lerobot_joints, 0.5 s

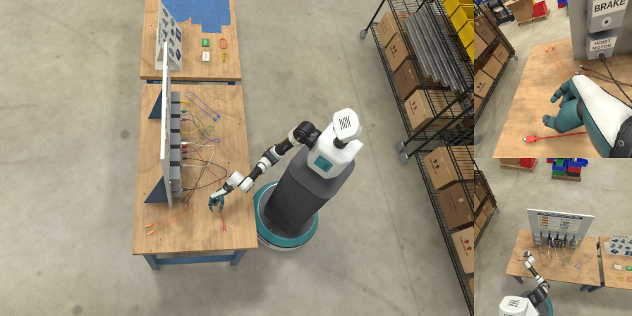R joints 9 16 102 7 -59 83, 562 -314 108, 57 50 -65, 53 -83 -17, 16, tips 15 25 125, 15 69 125, 7 43 74, -10 40 66, -21 39 60. Torso joints 359. Base. Camera 1096 -1 1968, -42 -21 -88, -64 76 12
{"j1.pos": 9.4, "j2.pos": 16.2, "j3.pos": 102.2, "j4.pos": 6.8, "j5.pos": -58.7, "j6.pos": 82.8, "grip.pos": 17, "thumb_x.pos": 15.0, "thumb_y.pos": 24.8, "thumb_z.pos": 124.9, "index_x.pos": 14.7, "index_y.pos": 68.6, "index_z.pos": 125.0, "middle_x.pos": 6.7, "middle_y.pos": 43.2, "middle_z.pos": 74.0, "ring_x.pos": -9.7, "ring_y.pos": 40.3, "ring_z.pos": 66.1, "little_x.pos": -21.0, "little_y.pos": 38.9, "little_z.pos": 59.9, "t1.pos": 359.5, "forward.pos": 0.0, "left.pos": 0.0, "turn_left.pos": 0.0}

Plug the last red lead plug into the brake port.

{"j1.pos": 8.4, "j2.pos": 9.7, "j3.pos": 98.9, "j4.pos": 11.3, "j5.pos": -51.0, "j6.pos": 57.9, "grip.pos": 16, "thumb_x.pos": 14.9, "thumb_y.pos": 25.0, "thumb_z.pos": 124.9, "index_x.pos": 14.6, "index_y.pos": 69.0, "index_z.pos": 124.9, "middle_x.pos": 6.6, "middle_y.pos": 43.3, "middle_z.pos": 74.3, "ring_x.pos": -9.9, "ring_y.pos": 40.7, "ring_z.pos": 65.4, "little_x.pos": -20.8, "little_y.pos": 38.8, "little_z.pos": 60.0, "t1.pos": 359.5, "forward.pos": 0.1, "left.pos": 0.1, "turn_left.pos": 0.0}
